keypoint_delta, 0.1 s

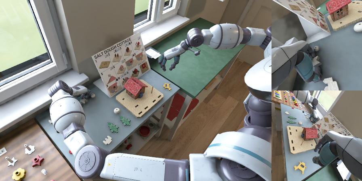R 259 752 864, -2 100 0, -100 -2 -2, 21, tips 21 37 153, 30 78 155, 6 79 154. L -284 927 689, 1 100 0, -43 0 -90, 24, tips 24 -27 134, 25 -89 135, 9 -54 93. Base. Camera 926, 5 75 66, 100 -6 0

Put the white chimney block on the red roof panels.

R500500500495500500504500500t500500500i500499499m500500500 L500503499501499504497499496t500496500i500503501m500500500 B500500500
